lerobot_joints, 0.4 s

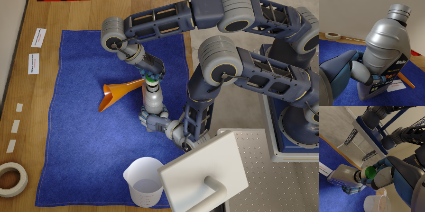R joints -26 52 -24 59 -153 -109 11, 691 21 276, 0 0 -100, -99 12 0, 20, tips 15 18 104, 12 65 105, 6 38 53, -9 36 47. L joints -2 59 -12 123 -50 -79 81, 680 28 107, 10 -90 -42, -99 -11 0, 53, tips 17 -7 104, 19 -72 105, 4 -72 105, -11 -72 102. Torso joints 555. Camera 732 769 1250, -5 -55 -83, -100 2 5
{"right_j1.pos": -25.8, "right_j2.pos": 52.5, "right_j3.pos": -24.0, "right_j4.pos": 58.6, "right_j5.pos": -153.3, "right_j6.pos": -108.9, "right_j7.pos": 11.4, "right_grip.pos": 25, "right_thumb_x.pos": 14.9, "right_thumb_y.pos": 18.3, "right_thumb_z.pos": 104.3, "right_index_x.pos": 11.5, "right_index_y.pos": 64.6, "right_index_z.pos": 105.1, "right_middle_x.pos": 5.5, "right_middle_y.pos": 38.0, "right_middle_z.pos": 53.0, "right_ring_x.pos": -8.5, "right_ring_y.pos": 36.0, "right_ring_z.pos": 46.6, "left_j1.pos": -2.1, "left_j2.pos": 58.6, "left_j3.pos": -12.2, "left_j4.pos": 122.9, "left_j5.pos": -50.1, "left_j6.pos": -78.6, "left_j7.pos": 80.6, "left_grip.pos": 66, "left_thumb_x.pos": 16.6, "left_thumb_y.pos": -6.6, "left_thumb_z.pos": 104.5, "left_index_x.pos": 18.6, "left_index_y.pos": -72.3, "left_index_z.pos": 105.4, "left_middle_x.pos": 3.7, "left_middle_y.pos": -72.3, "left_middle_z.pos": 105.1, "left_ring_x.pos": -11.5, "left_ring_y.pos": -71.9, "left_ring_z.pos": 101.9, "t1.pos": 555.0}

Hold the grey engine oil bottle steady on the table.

{"right_j1.pos": -21.6, "right_j2.pos": 51.9, "right_j3.pos": -25.8, "right_j4.pos": 61.1, "right_j5.pos": -149.3, "right_j6.pos": -107.2, "right_j7.pos": 15.5, "right_grip.pos": 7, "right_thumb_x.pos": 16.2, "right_thumb_y.pos": 51.2, "right_thumb_z.pos": 91.3, "right_index_x.pos": 16.8, "right_index_y.pos": 31.1, "right_index_z.pos": 92.7, "right_middle_x.pos": 5.5, "right_middle_y.pos": 37.5, "right_middle_z.pos": 53.6, "right_ring_x.pos": -8.5, "right_ring_y.pos": 35.6, "right_ring_z.pos": 47.0, "left_j1.pos": -2.0, "left_j2.pos": 58.5, "left_j3.pos": -12.2, "left_j4.pos": 123.0, "left_j5.pos": -50.3, "left_j6.pos": -78.7, "left_j7.pos": 80.7, "left_grip.pos": 77, "left_thumb_x.pos": 16.2, "left_thumb_y.pos": -0.4, "left_thumb_z.pos": 103.5, "left_index_x.pos": 18.8, "left_index_y.pos": -78.4, "left_index_z.pos": 105.4, "left_middle_x.pos": 4.1, "left_middle_y.pos": -78.3, "left_middle_z.pos": 105.2, "left_ring_x.pos": -11.5, "left_ring_y.pos": -78.0, "left_ring_z.pos": 101.9, "t1.pos": 555.1}
